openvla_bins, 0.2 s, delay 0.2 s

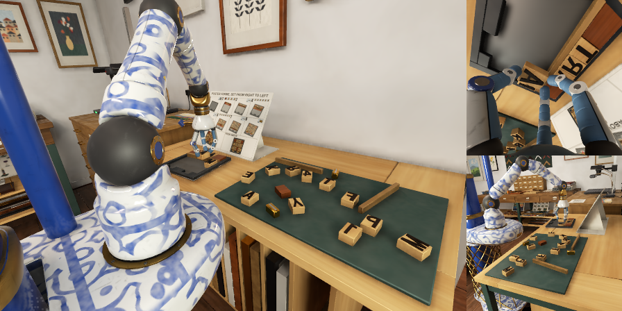R -111 -24 920, 7 93 37, 62 -33 71, 35, tips 0 -49 147, 12 8 148, -11 8 148. Base. Camera 372, -7 -93 -36

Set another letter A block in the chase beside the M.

128 136 131 144 133 115 37 128 128 128 128 128 128 128 128 128 128 128 128
